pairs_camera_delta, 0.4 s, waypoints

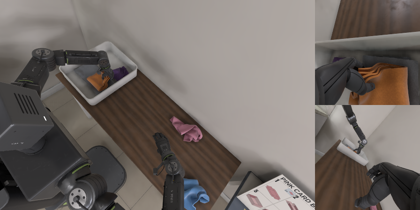R -5 201 845, -24 9 97, -26 -97 3, 64, tips 13 1 104, 17 78 105, 4 78 105, -10 78 102, -23 78 90. L -373 -183 1146, -65 35 68, -76 -28 -58, 16, tips 13 -25 104, 18 -54 106, 3 -53 105, -10 -53 102, -23 -54 92. Base. Camera 1828, 13 -45 -89

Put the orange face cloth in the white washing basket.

R: position x=+0 y=+1 z=+0 rotation rx=+0.0 ry=-0.1 rz=-0.2 grip=+1 thumb thumb_x=+0 thumb_y=-1 thumb_z=+0 index index_x=+0 index_y=+1 index_z=+1 middle middle_x=+0 middle_y=+1 middle_z=+0 ring ring_x=+0 ring_y=+0 ring_z=+0 little little_x=+0 little_y=+0 little_z=+0 | L: position x=+2 y=+0 z=-1 rotation rx=+0.1 ry=+0.3 rz=-0.1 grip=+8 thumb thumb_x=-1 thumb_y=+4 thumb_z=+0 index index_x=+0 index_y=-4 index_z=+0 middle middle_x=+0 middle_y=-4 middle_z=+0 ring ring_x=+0 ring_y=-4 ring_z=+0 little little_x=+0 little_y=-4 little_z=+0 | base forward=+0 left=-1 turn_left=+0.0
